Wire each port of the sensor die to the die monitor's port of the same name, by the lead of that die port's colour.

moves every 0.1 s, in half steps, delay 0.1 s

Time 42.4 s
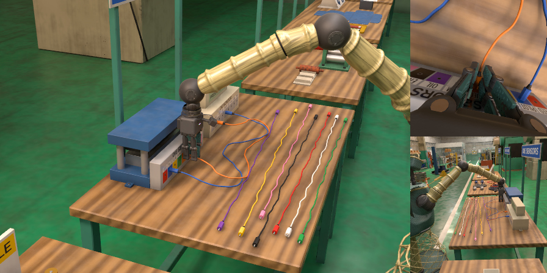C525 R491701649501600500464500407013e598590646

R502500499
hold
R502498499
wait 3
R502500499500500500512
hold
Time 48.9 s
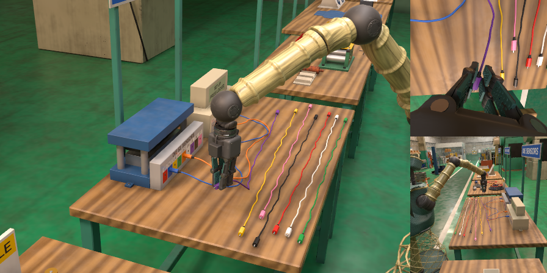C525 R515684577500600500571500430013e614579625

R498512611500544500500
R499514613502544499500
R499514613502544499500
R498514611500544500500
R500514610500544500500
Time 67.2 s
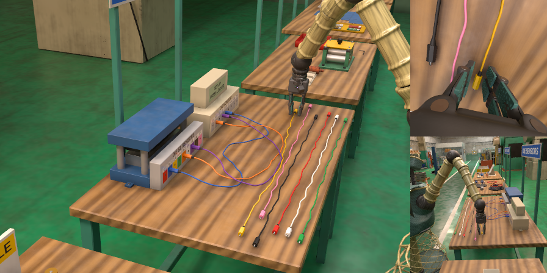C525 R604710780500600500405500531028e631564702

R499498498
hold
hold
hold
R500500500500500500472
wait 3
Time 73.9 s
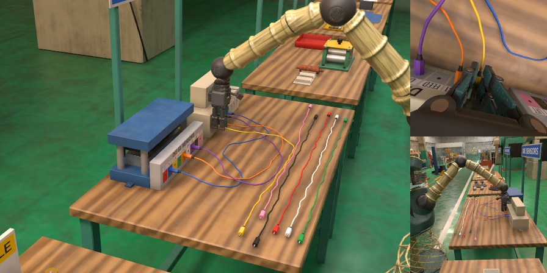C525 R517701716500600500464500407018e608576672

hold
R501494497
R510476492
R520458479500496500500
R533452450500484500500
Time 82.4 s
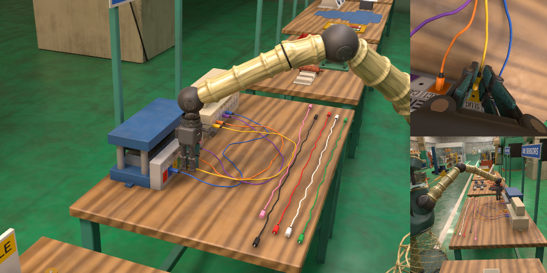C525 R490701629500600500464500407013e600594627

hold
R493498499
R485498500
R482500503
R483500505
R483498507
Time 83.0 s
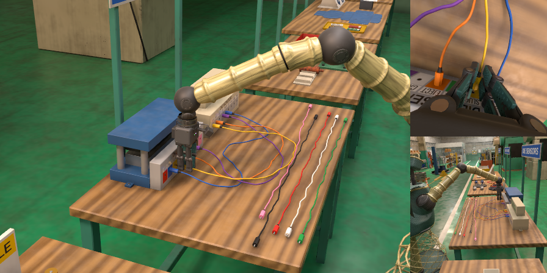C525 R487701630500600500464500407013e598596628

R483498507
R481500508
R481498506
R481500506
R486500503
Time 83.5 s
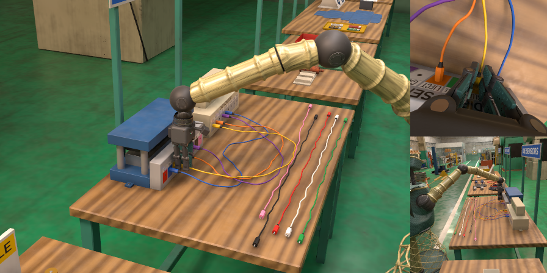C525 R484701631502600500463500407013e596599630

R496498500e505498491
R501498497
R503498497
hold
hold
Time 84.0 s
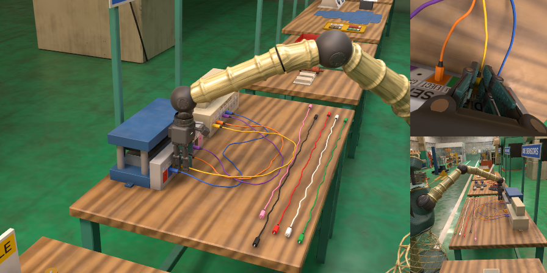C525 R484701631500600500464500407013e596599629

R502498499
hold
hold
hold
R502498499
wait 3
R502498499500500500513
hold
hold
R500500500
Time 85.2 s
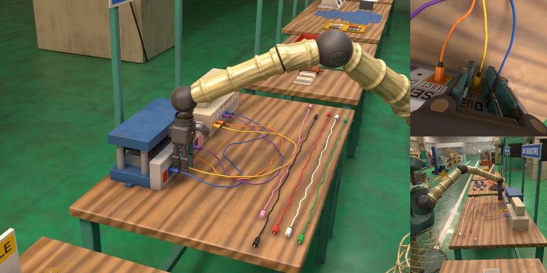C525 R484701631500600500464500407027e597598629

R501496497
R510478494
R524458484500496500500
R541452462500482500500
R554460441500470500500
R561476432500460500500
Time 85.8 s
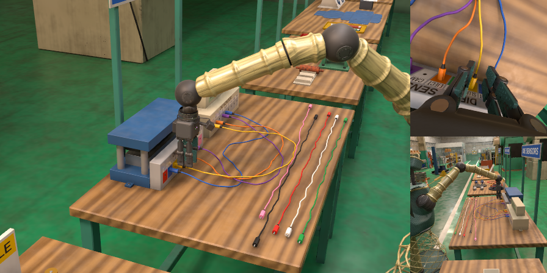C525 R489694627500600500470500405027e602592627

R565490432502452499514
R569500437502448499500
R567504442499448498500
R568506444499446498500
R567506447500446500500e538468493
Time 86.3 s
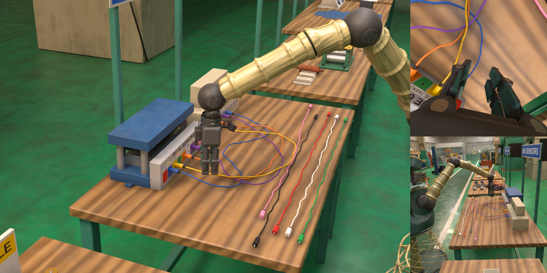C525 R508692609500600500515500401040e615580623

R568506444500446500500
R568506444499448498500
R567506447499448498500
R567508447500446500500
R567506447500448500500
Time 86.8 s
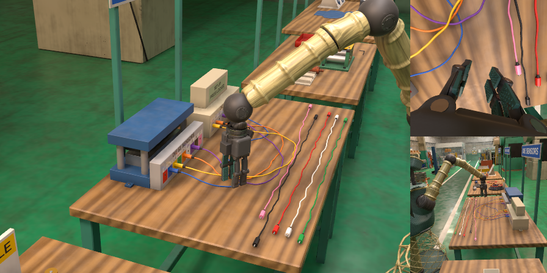C525 R526694594500600500562500422040e625571622

R567506447499448498500
R562506451499452498500
R552506457500458500500
R539502469500470500500
R525502481499482498500
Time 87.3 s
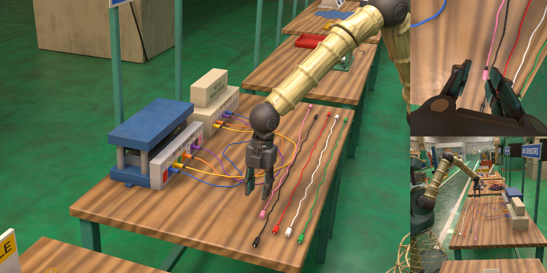C525 R544695580499600500591501459040e631566624

R511502491499490498500
hold
hold
hold
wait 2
R498500501
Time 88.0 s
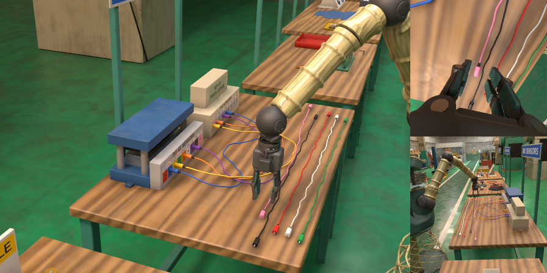C525 R547696578500600500595500467041e632565625

hold
hold
hold
R503516501500500500488
R501536502
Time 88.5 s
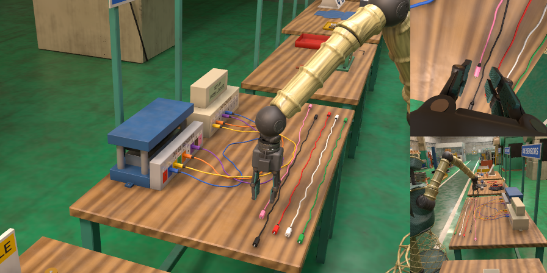C525 R547696578500600500594500467040e631565625

R501552502500498500500
R500556500
R500544500
R500530500e491512484
R500514500e499506487
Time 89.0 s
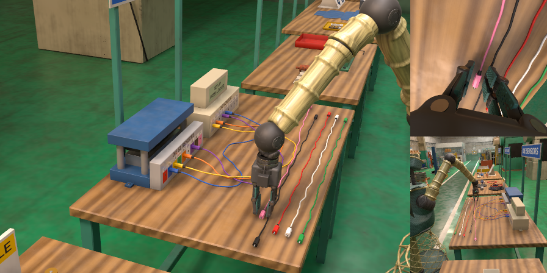C525 R547709578500600500595500468028e626570623

Re500502496
hold
hold
R500504500
R500504500501500502471
hold
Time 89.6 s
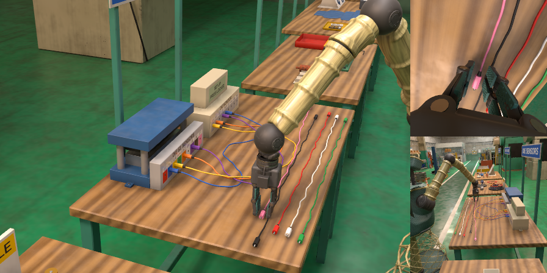C525 R547709578500600500595500468028e626571621

hold
hold
R498500501
R499480503500508500500
R498454505500516500500
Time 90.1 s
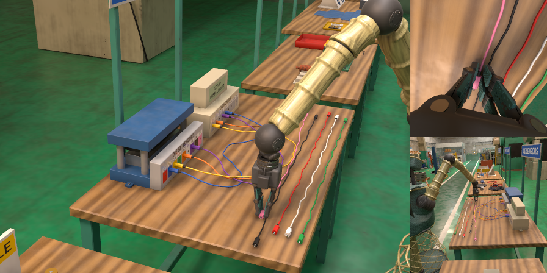C525 R547710578500600500595500468014e626571621

R499418507500526500500
R499396513500534500500
R493402531500538500500
R488426550500542500500
R478462578499544498500
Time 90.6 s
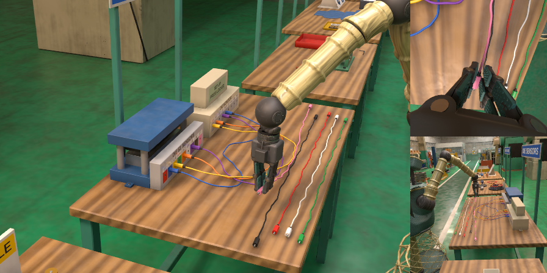C525 R546688583499600500583500444014e637562623

R474490599499544498500
R470508612500544500500
R471512613502544499500e485502517
R470514612502542499500e483506516
R470516612503542501500
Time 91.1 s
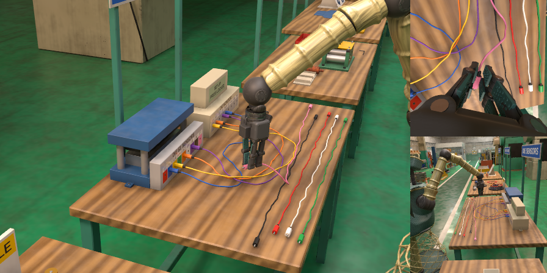C525 R538685610500600499552499415014e637560630

R471516615503542501500
R473514613500542500500
R470514612500542500500
R470514612503542501500
R471514613503544501500
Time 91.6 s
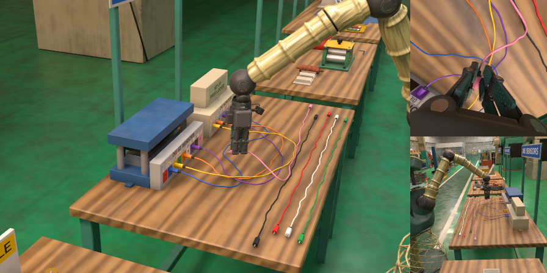C525 R530689641500600499514499401014e629562639

R470514612500542500500e462522524
R468516612500542500500e459526527
R465522609502540499500e455530532
R455526592503530501500e448538532
R448534569501520502500e445542529
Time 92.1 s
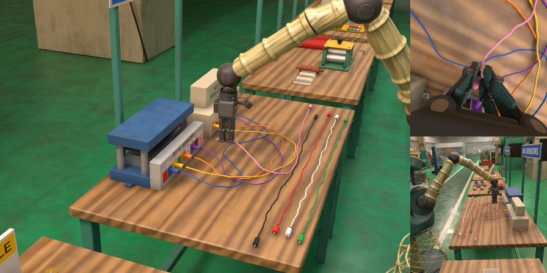C525 R521694672501600499473500404014e618569647

R455532542501512502500e454538521
R467524520
R484508504
R497500497
hold
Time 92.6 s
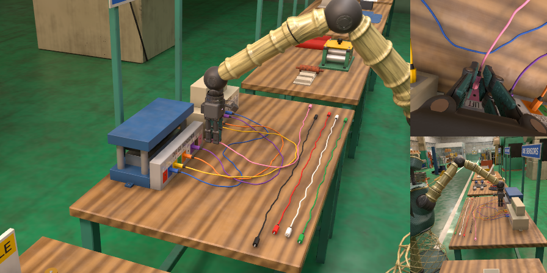C525 R510701683500600500463500407014e608577653

hold
hold
hold
hold
R501498497
hold
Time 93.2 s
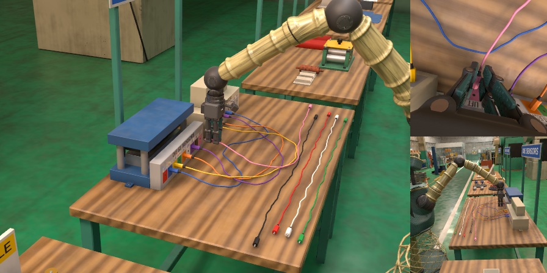C525 R510701683500600500464500407014e608577652

R502498499
R502498499
hold
R496500500
R488500498
R483500500
R482498503
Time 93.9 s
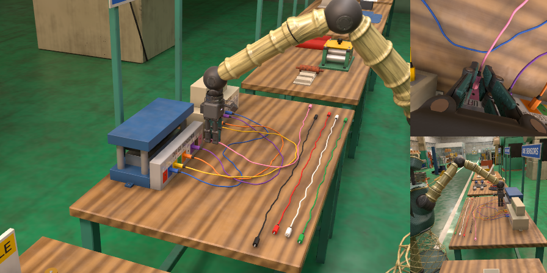C525 R509701682500600500464500407014e607578652

R483498505
R483498507
R481500506
R481500506
R481500506
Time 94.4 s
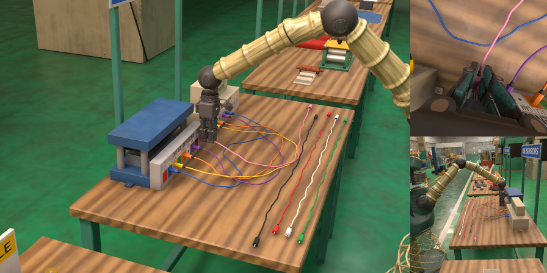C525 R506700684501600500463500407014e604581654

hold
R491500504
R496500502
R499500498
R501500497
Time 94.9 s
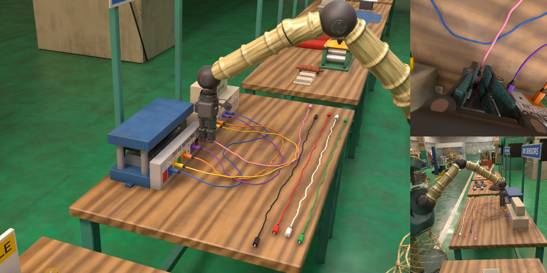C525 R505700684501600500464500407014e604581654

hold
hold
R501500497500500500512
hold
hold
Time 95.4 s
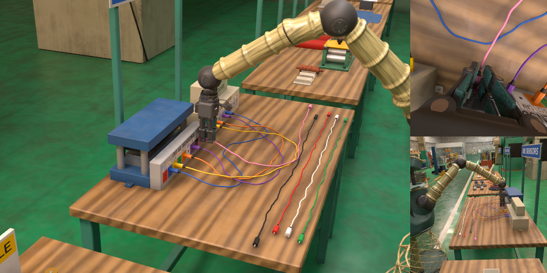C525 R505700684500600500463500407017e604581654

hold
R506488500
R516468498500502500500
R539454506500510500500
R570456519500520500500
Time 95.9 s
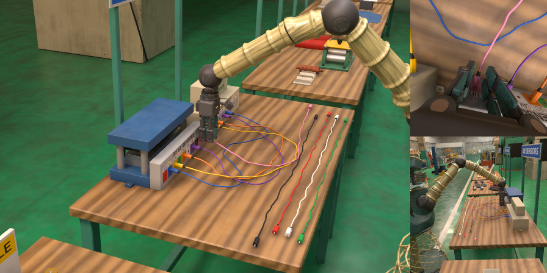C525 R506698683500600500463500407026e607578653

R590468535500528500500
R597482553500534500500e552458490
R594494567499536498514e542466498
R591502580499536498500
R587504587501534497500
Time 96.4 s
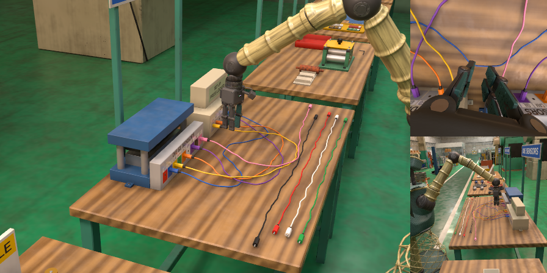C525 R529690695499600500439499421029e621566652

R586504588501532497500
R583504587502532499500
R585504586502532499500
R586504588499532498500
R584506589499532498500
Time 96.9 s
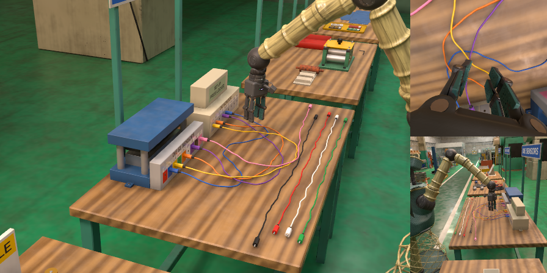C525 R553691720499600500418499443040e628560660

R585506591502532499500e509494529
R584504589502532499500
R584502589501532497500
R586504590501532497500
R585506591502532499500
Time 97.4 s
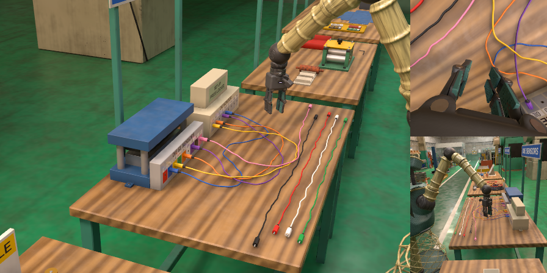C525 R576692744499600499404499471040e632557671

R583504587502532499500
R584502589502532499500
R584504589501532497500
R583506587499532498500
R584504589502532499500e500512554
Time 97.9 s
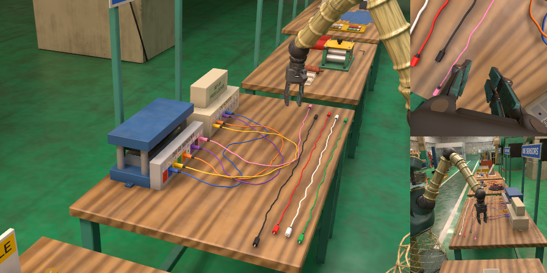C525 R599694769500600500400500502040e635557686

R580504584502530499500e499514550
R572502576502526499500e499514550
R561502564502522499500e492516538
R542502544501516497500e474522517
R523500525501510497500e469520504
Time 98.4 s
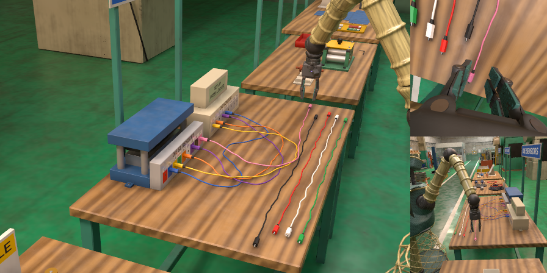C525 R620695791499600500404499528040e636560700

R508498510e481510497
Re492504497
hold
hold
R500516500500500500488
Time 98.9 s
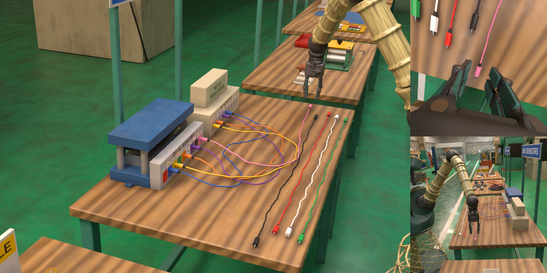C525 R623695795500600500406500533040e632563701

R502534499
R500550500
R499558498
R501546497
R501530497
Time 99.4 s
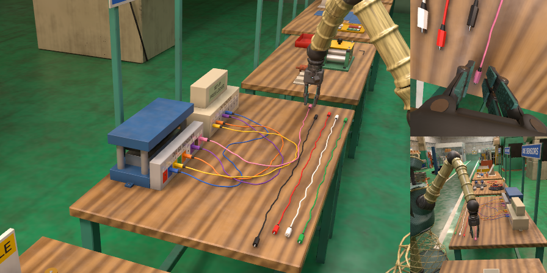C525 R623705795500600500405500533028e630566707

R499512498
hold
R502498499
hold
hold
hold
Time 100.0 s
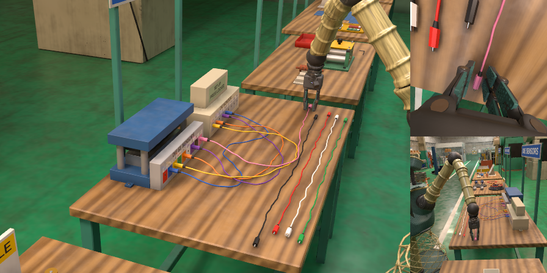C525 R623709795500600500406500533028e630567709

R499498498500500500472
hold
hold
R502500499
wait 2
R497486499500498500500
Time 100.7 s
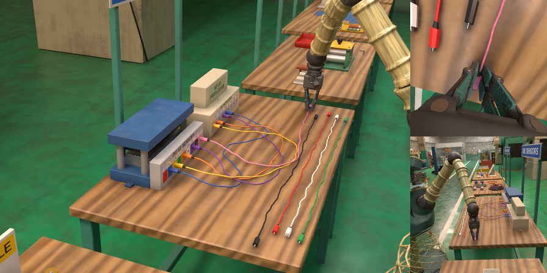C525 R623709795500600500406500533014e630567709

R494464496500494500500
R477442486501486502500
R456432472501474502500
R437444463502460499500
R420470457502452499500e499488461
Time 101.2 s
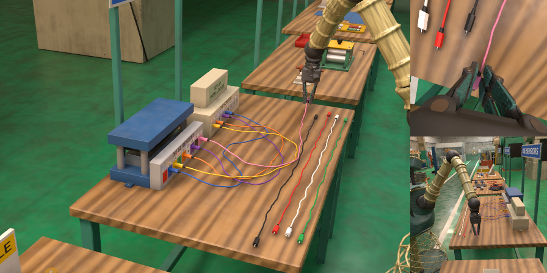C525 R617699792499600500402499521014e633562701

R409492453500448500500
R407498452498446501500
R411496452498446501500
R411496452500446500500
R409498451501446502500
